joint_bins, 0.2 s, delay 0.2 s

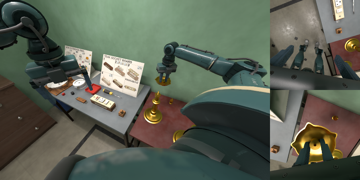R joints 58 78 -56 92 84 -93 39, 422 -487 291, 1 -1 -100, -45 -90 0, 28. L joints 107 17 -86 94 -73 97 -101, 416 14 442, 0 0 -100, 0 -100 0, 110. Torso joints 481. Base. Camera 99 -45 674, 61 -40 -68, -54 -84 0

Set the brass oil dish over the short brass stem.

127 134 131 157 135 126 132 33 128 128 128 128 128 128 128 255 128 128 128 128
